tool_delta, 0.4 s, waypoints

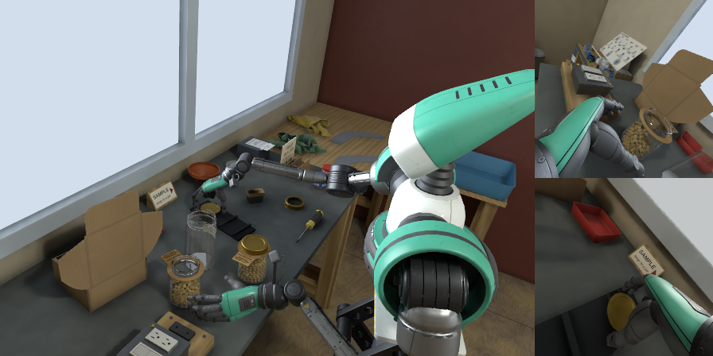R -111 839 1245, -1 100 0, -100 -1 9, 82, tips 15 -2 125, 24 95 125, 6 96 125, -10 40 66, -21 39 59. L -58 773 782, -67 38 64, 68 -1 73, 96, tips 15 12 123, 21 -106 124, 4 -106 125, -13 -107 122, -28 -104 102. Base. Camera 862, 5 49 87, 99 -11 0

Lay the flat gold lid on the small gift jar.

R500500498500500500495t500502500i500499500m500499500r500500500l500500500 L500500500t500500500i500500500m500500500 B500500500
